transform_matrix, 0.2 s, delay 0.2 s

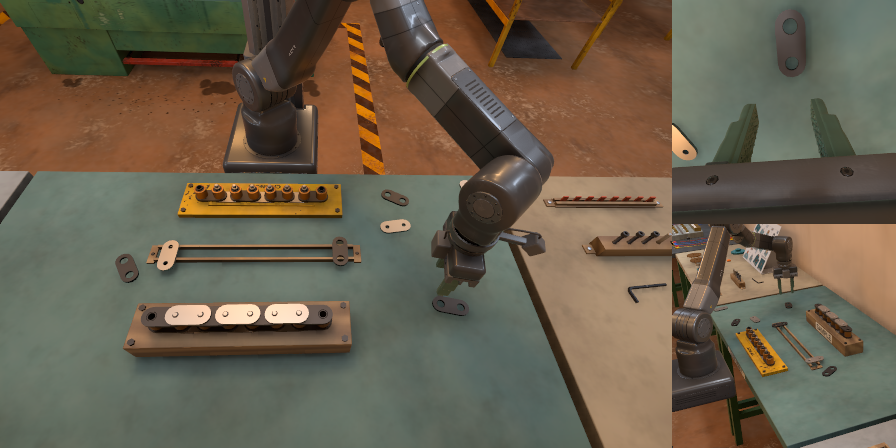R 557 368 94, 0 0 -100, 98 -18 0, 45. Base. Camera 837 140 626, -60 5 -80, 2 100 5
matrix: 0.183 0.983 -0.002 0.557 0.983 -0.183 -0.004 0.368 -0.004 -0.002 -1.000 0.094; gripper: 0.045
base: 0.000 0.000 0.000

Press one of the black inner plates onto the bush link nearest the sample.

matrix: 0.200 0.980 -0.004 0.577 0.980 -0.200 -0.005 0.408 -0.006 -0.002 -1.000 0.070
